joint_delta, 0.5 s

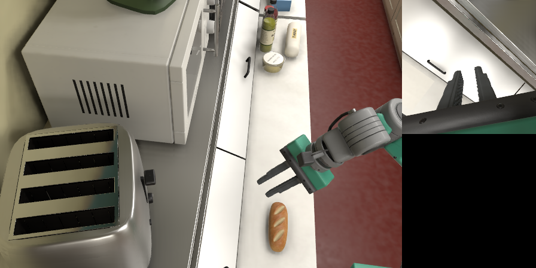R joints 22 -17 19 62 -58 75 -15, 499 -49 542, 58 -1 -81, 65 -60 47, 23. Torso joints 584. Camera 576 501 1328, 9 -65 -75, -99 -14 0

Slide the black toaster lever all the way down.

R505515484512549312593477
